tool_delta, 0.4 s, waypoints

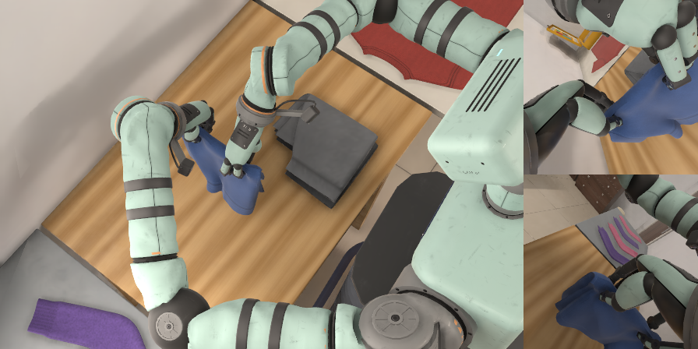R -25 989 421, -1 100 0, -60 0 -80, 2, tips 13 33 103, 17 47 105, 0 47 104. L -103 990 483, 0 100 0, -59 0 -80, 2, tips 13 -33 103, 18 -47 105, 4 -49 105. Base. Camera 1177, 1 92 38, 100 -1 0

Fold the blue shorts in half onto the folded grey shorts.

R533475500501501499498t506535478i499474485m504488493 L533476500500500500498t506464477i498525486m500514493 B500500500
